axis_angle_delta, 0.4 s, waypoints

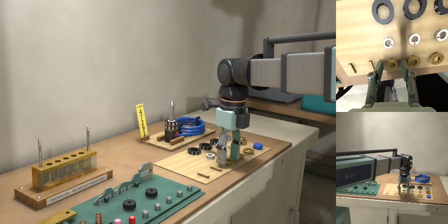R 620 -305 25, 0 0 -100, -15 -99 0, 45. Base. Camera 159 579 412, 58 -77 -27, -79 -61 4

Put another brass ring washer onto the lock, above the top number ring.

position: 0.0 0.0 0.0; gripper: 2.3
